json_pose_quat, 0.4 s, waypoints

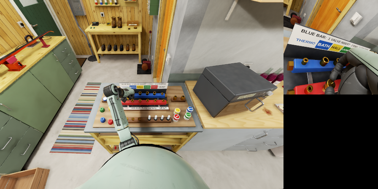R 629 187 1003, 4 -3 -100, 84 -55 5, 7, tips 22 37 128, 25 73 131, 8 54 76, -14 51 68. Base. Head 7 49. Camera 108 10 1680, 65 8 -75, 12 -99 0
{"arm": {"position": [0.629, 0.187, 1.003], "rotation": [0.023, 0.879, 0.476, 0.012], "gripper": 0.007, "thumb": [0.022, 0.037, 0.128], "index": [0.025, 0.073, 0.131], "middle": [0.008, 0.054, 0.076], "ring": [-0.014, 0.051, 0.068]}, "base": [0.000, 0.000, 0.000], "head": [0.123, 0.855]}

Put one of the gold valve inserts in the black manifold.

{"arm": {"position": [0.701, 0.171, 1.013], "rotation": [0.028, 0.938, 0.345, 0.010], "gripper": 0.000, "thumb": [0.023, 0.047, 0.125], "index": [0.026, 0.063, 0.126], "middle": [0.008, 0.053, 0.077]}, "base": [0.000, 0.000, 0.001], "head": [0.121, 0.855]}
